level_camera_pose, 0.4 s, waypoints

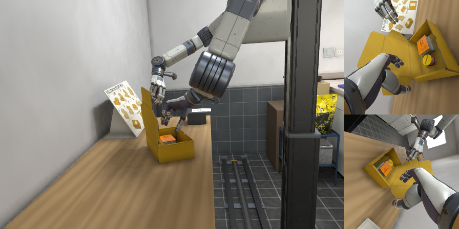R -106 274 1386, -40 89 -23, 38 -7 -92, 68, tips 15 5 124, 24 88 126, 6 88 125, -10 40 66, -21 39 59. L -28 317 1093, -48 87 -14, 56 18 -81, 68, tips 15 -5 124, 24 -88 125, 6 -88 125, -10 -41 66, -21 -39 60. Base. Camera 1275, -2 24 97, 100 7 0
R474568596460589477538493408068t500500500i500500500m500500500r500500500l500500500 L493579523452587486556518419068t500500500i500500500m500500500r500500500l500500500 B500500500

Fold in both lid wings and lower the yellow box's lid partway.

R469571591450579465553496415068 L492575516437578497517510402068i500501500m500501500
